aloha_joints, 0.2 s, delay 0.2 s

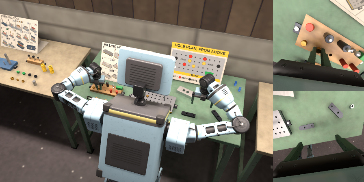R joints 134 73 -74 124 111 -111 56, 377 -342 184, -1 0 -100, 0 -100 0, 110. L joints 125 80 -92 111 -89 91 -135, 441 441 38, 0 0 -100, 24 -97 0, 16. Torso joints 344. Base. Camera -763 -315 1468, 64 24 -73, 31 -95 -4
[2.176, 1.395, -1.603, 1.941, -1.555, 1.590, -2.350, 0.15, 2.346, 1.266, -1.290, 2.166, 1.936, -1.940, 0.983, 1.00, 0.344, 0.000, 0.000, 0.000]

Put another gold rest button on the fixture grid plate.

[2.232, 1.390, -1.527, 2.049, -1.485, 1.698, -2.232, 0.00, 2.346, 1.267, -1.290, 2.165, 1.936, -1.940, 0.982, 1.00, 0.344, 0.000, 0.000, 0.000]
